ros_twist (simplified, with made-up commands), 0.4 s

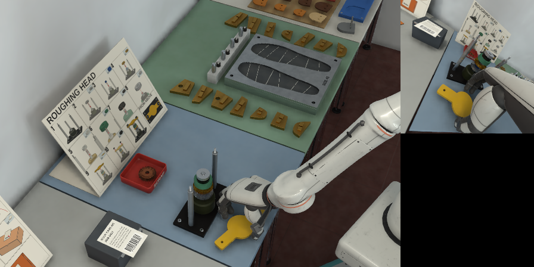R 423 299 40, 0 0 -100, 100 -4 0, 84, tips 21 14 177, 34 119 178, 9 119 178, -14 57 94, -30 56 84. Base. Camera -92 1006 1350, 47 -49 -73, -72 -69 0

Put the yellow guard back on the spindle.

twist: {linear: {x: 0.000, y: -0.002, z: -0.025}, angular: {x: 0.00, y: 0.00, z: 0.00}}
gripper: {position: 0.065}
thumb: {thumb_x: 0.000, thumb_y: 0.030, thumb_z: 0.000}
index: {index_x: 0.000, index_y: -0.025, index_z: 0.000}
middle: {middle_x: 0.000, middle_y: -0.024, middle_z: 0.000}
ring: {ring_x: 0.000, ring_y: 0.000, ring_z: 0.000}
little: {little_x: 0.000, little_y: 0.000, little_z: 0.000}
cmd_vel: {linear: {x: 0.000, y: 0.000}, angular: {z: 0.000}}
